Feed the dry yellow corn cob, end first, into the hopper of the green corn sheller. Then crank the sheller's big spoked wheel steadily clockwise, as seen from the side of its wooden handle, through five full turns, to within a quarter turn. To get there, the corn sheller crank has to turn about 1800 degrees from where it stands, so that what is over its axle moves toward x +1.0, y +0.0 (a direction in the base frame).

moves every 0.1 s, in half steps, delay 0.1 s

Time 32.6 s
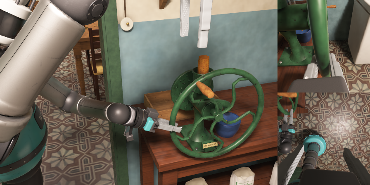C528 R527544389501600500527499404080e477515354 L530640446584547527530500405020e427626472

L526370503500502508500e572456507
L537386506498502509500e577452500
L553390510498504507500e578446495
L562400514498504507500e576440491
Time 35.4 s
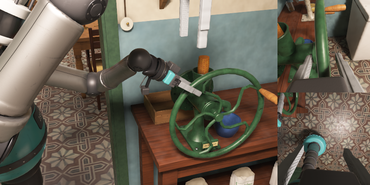C528 R526544389501600500527499404080e477514354 L542609449579556524528502404046e453608472

L446592486503498489500
L458598489503498487500
L471602492503498487500
L484604496503498487500
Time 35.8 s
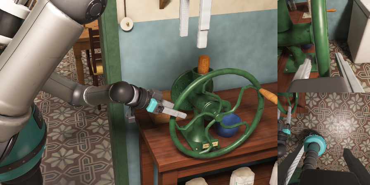C528 R526544389501600500527500404080e477514354 L532626446583549526529501404046e436620474

L498604501502498485500e450532485
L511604503502498483500e465528479
L522600506500498484500e481528470
L534594511500500484500
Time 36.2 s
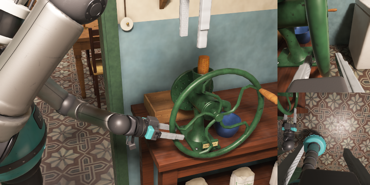C528 R526544389501600500526500404080e477514354 L532651446588538528531498405046e425628470

L543586513502500485490
L542568511501500487500
L536544509500502492500
L521520507501500496500
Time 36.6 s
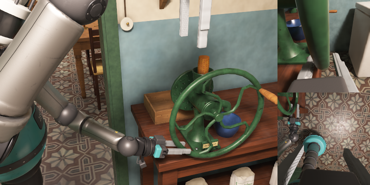C528 R526544389501600500527499404080e477514354 L540669448592529528530496405036e426633461

L507506504
hold
L501498502500500500464
hold
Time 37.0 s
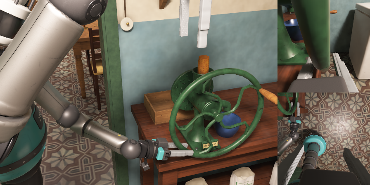C528 R526544389501600500527499404080e477514354 L542670449592527528530496405036e428633459

hold
hold
hold
hold
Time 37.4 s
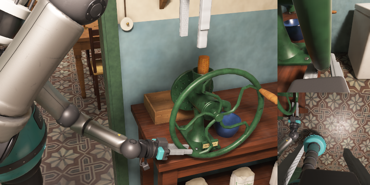C528 R526544389501600500527499404080e477514354 L542670449592527527529495405020e428633459

L498498501
L489490499501498502500
L480476495502498506500
L465454493502498508500
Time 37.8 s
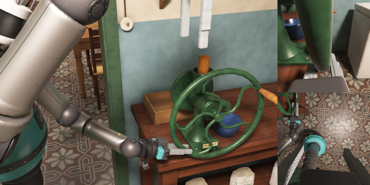C528 R527544389501600500526500404080e477515354 L542670449592529527529495405020e428633459

L456434489504498507500e479486535
L456416489503496510500e486482539
L460400490503498512500e496480537
L469388494505498509500e509478531
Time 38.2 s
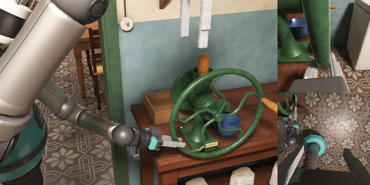C528 R527544389501600500526500404080e477514354 L533658447588539526530496405020e424630467

L482384497505498509500e525474524
L496384499505500509500e543470519
L509384502505500509500e558466513
L522384506503500510500
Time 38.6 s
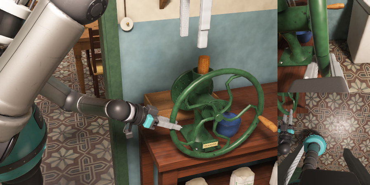C528 R527544389501600500526499404080e477514354 L530638446584548526529499404020e428625473

L536386509502502508500
L549390511502502508500
L558398515500502508500
L569406516500504508500
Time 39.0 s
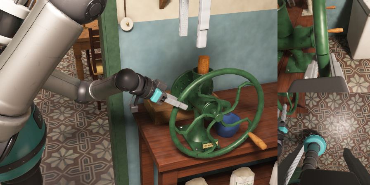C528 R526544389501600500527499404080e477514354 L536618448579556525529502404020e442617473

L578416518500504506500
L587426522500504506500
L593436522500504506500
L591450522500502506500
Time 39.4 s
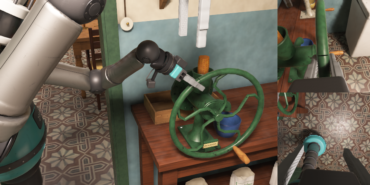C528 R526544389501600500526499404080e477514354 L551603452574563522527502404020e457604469

L584464520499502504500
L571476516500504500500
L553484510499502498500
L533488505501502498500
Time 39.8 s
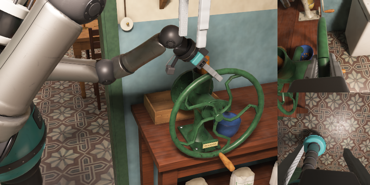C528 R526544389501600500527499404080e477514354 L565598455571567520526502403020e467593463

hold
hold
L515492500
L515492500501502496526
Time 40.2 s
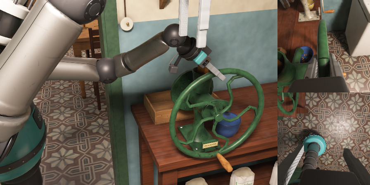C528 R526544389501600500526499404080e477514354 L566598456571568521526502403020e469591462

L510492499
L497504497
L471510492501500498500
L451512489503498495500e472534526
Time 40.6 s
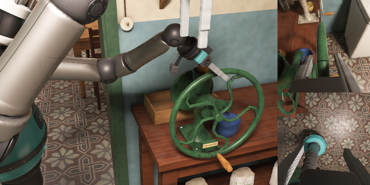C528 R526544389501600500527499404080e477514354 L567597455572566520525502403046e469591462

L434522485504498493500e460546534
L422532480504498491500
L417546477503498489500
L421556478503498489500
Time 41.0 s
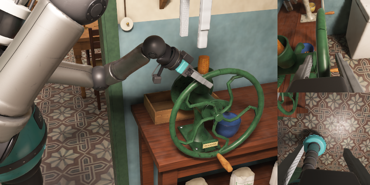C528 R526544389501600500526500404080e477514354 L551602452576561523527503404046e460601469

L429568482503498489500
L437576484503496489500
L446582486503496489500
L458586489501498489500
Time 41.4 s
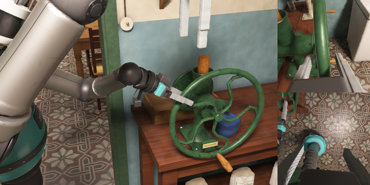C528 R526544389501600500527500404080e477514354 L536617448581553526529502404046e446614473

L469592492501498487500e431540505
L480596495503498487500e435534499
L491600498503498487500e445532488
L502600501502498485500e455530481
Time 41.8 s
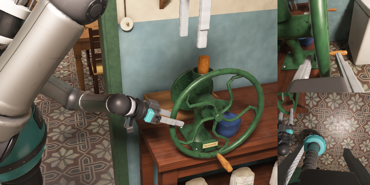C528 R526544389501600500527499404080e477515354 L530634446585546527530501405046e431624473

L516596504502500485500
L527592507500500485500
L536588511500500485500
L541580512500500485490
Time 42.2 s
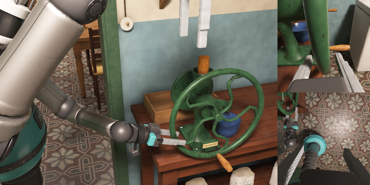C528 R526544389501600500527499404080e477514354 L534658447589535528531498405046e424630468

L541560512501500487500
L534540509500500492500
L519520507501500496500
L505506503
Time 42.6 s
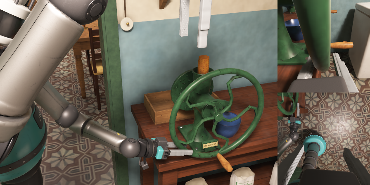C528 R526544389501600500526499404080e477514354 L542670449592528528530496405036e427633459

hold
L500498500500500500464
hold
hold
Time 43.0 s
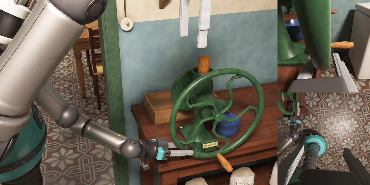C528 R526544389501600500526499404080e477514354 L542670449592527528530496405031e428634458

hold
hold
hold
L500498500
L491488496499500502500
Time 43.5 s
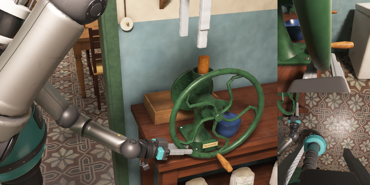C528 R526544389501600500526499404080e477514354 L542670449592527528530496405022e428634458

L480474495499500504500e488494524
L464450491500500506500e480490534
L455430488500500508500e478486539
L455410488501500512500e483480542
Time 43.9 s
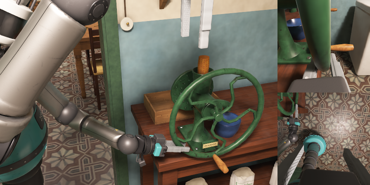C528 R527544389501600500527500404080e477515354 L538665448590532528531496405022e426633462

L459398488500500515500e495476541
L468384490499502513500e513472538
L478368494501502510500e529470531
L493370496501502510500e546466523
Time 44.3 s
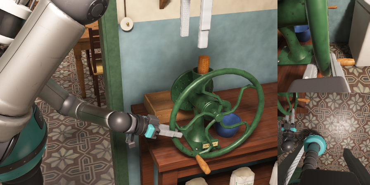C528 R527544389501600500526500404080e477514354 L531648446586542528531499405022e425628470

L508378500499504511500e560462515
L524384504497504511500e571458507
L538386508497504511500e578450503
L553396512498502509500e582442496
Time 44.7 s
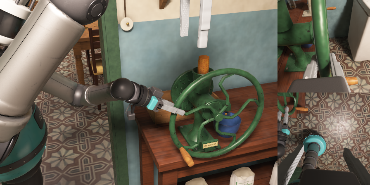C528 R526544389501600500527499404080e477514354 L533622447581553525529502404022e437620473

L564404515496502509500e582438488
L576416518496502509500e576436483
L589422521496504507500e571430480
L598436525496504507500e567428473
